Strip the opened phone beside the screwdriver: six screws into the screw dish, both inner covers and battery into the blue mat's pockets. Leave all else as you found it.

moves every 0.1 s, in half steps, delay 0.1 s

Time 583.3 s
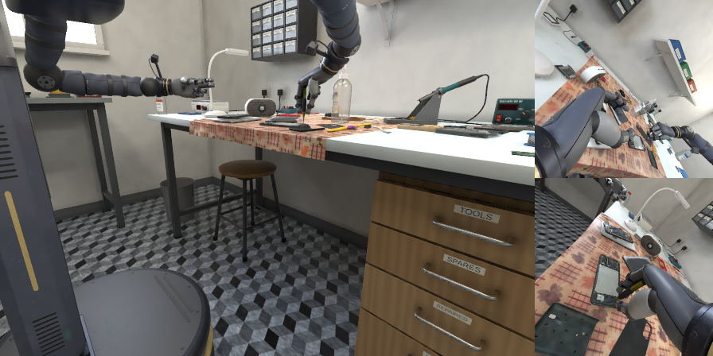C517 R529508473490599511446485583014t514533624i525564626m506561624r490543556l478541551e517443381 L442486520585500447447500415035t515478624i524428625m506428625r490460566l478461559e330483471

Rm500503501r500499504l500499504
Rr500499506l501499506
R501514498497508501500t501499500i500499500r500499505e502498494
R500514496497524501500l501499504e505494470
R500516493498540499500l500500502e508494450
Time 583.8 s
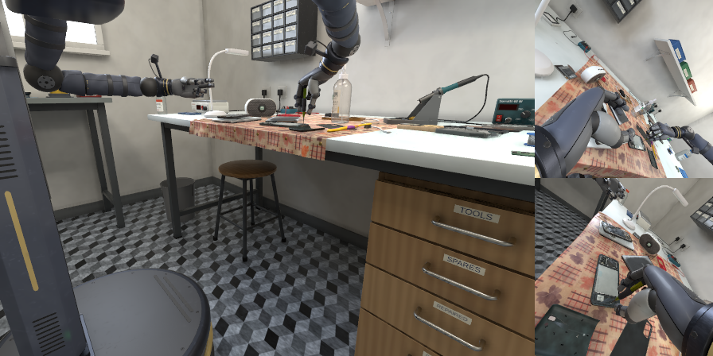C517 R529508473490599511450485585023t515528624i524566625m506566625r490540564l479539558e517443381 L442486520585500447447500415035t515478624i524428625m506428625r490460566l478461559e330483471

R498514492500552500500r500500501l500500501e512484448
R497514493500556500500e514468459
R498516496498552499500e515458476
R497516498499542502500e513460494
R495516497499534502500e509468501
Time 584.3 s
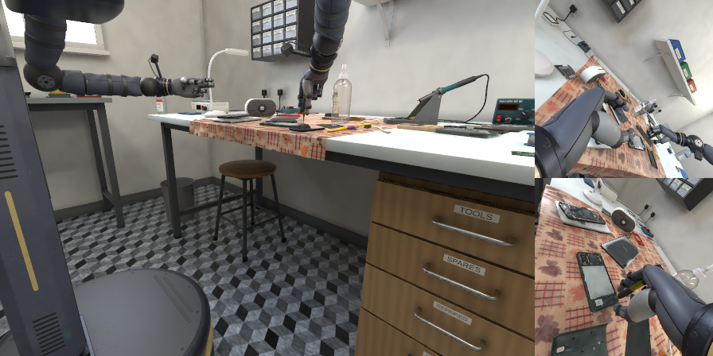C517 R529508472497599515494485599023t515528624i524566625m506566625r490540566l479539559e521435370 L442486519585500447447500415035t515478624i524428625m506428625r490460566l478461559e330483471

R496516495497530501500e503486502
R495516497499530502500
R495516497499534502500
R495516497497544501500e479568477
R498516496497554501500
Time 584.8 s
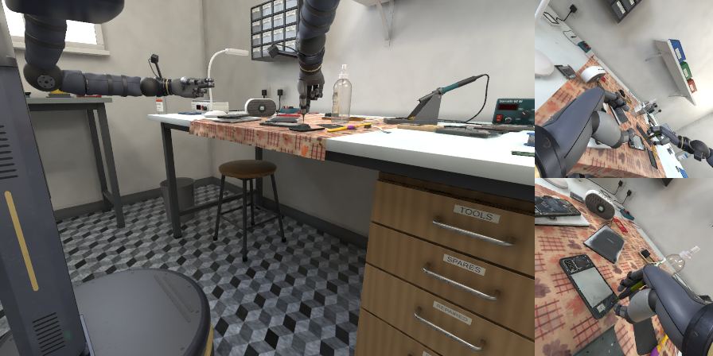C517 R527508472501599515525485596023t515528624i524566625m506566625r490540566l479539559e521433368 L442486520585500447447500415035t515478624i524428625m506428625r490460566l478461559e330483471

R499516497498564499500
R499516502498574499500
R499514502498582499500e471558545
R496514502497584501500e472548563
R495514504499584502500e466544575
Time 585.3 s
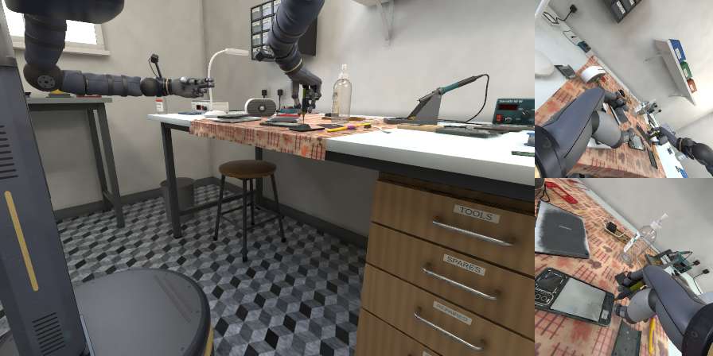C517 R527508473510599512579485560023t515528624i524566625m506566625r490540566l479539559e514451371 L442486520585500447447500415035t515478624i524428625m506428625r490460566l478461559e330483471

R496514502498584499500e460540584
R496514502498578499500e459532583
R496514502497562501500e463522572
R499514502497544501500
R500514500497522501500
